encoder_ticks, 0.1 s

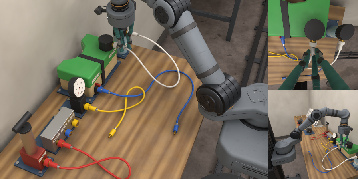R joints -29 52 40 60 -36 93 86, 601 -141 154, -1 -14 -99, 71 -70 9, 20. Torso joints 676. Base. Camera 162 832 989, 26 -65 -71, -92 -39 1
1715,2644,2504,2732,1642,3101,3023,20,676,0,0,2048

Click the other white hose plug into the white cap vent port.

1725,2621,2519,2703,1651,3094,3029,12,676,0,0,2048
